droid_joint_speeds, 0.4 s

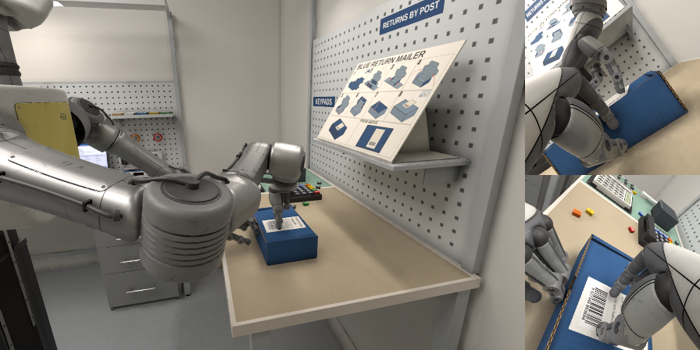R joints 65 40 -62 99 83 -57 -14, 647 -16 83, 1 1 -100, 18 98 1, 23, tips 14 24 134, 16 78 135, 7 47 78, -11 44 70. L joints 44 25 -87 110 -36 -95 97, 568 -15 41, 67 0 -74, -74 1 -67, 7, tips 16 -33 134, 17 -66 135, 7 -48 80, -11 -43 71. Torso joints 731. Base. Camera 455 -704 425, 21 94 -28, 97 -22 -2

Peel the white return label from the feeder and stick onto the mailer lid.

[-0.07, 0.08, -0.02, 0.26, -0.13, 0.01, 0.20, 0.78, 0.000, 0.000, 0.000, 0.000, 0.000, 0.000, 0.000, 0.000, 0.000, 0.000, 0.000, 0.000, 0.00, 0.00, 0.00, 0.00, 0.00, 0.00, 0.00, 0.89, 0.000, 0.000, 0.000, 0.000, 0.000, 0.000, 0.000, 0.000, 0.000, 0.000, 0.000, 0.000, 0.000, 0.000, 0.000, 0.000]
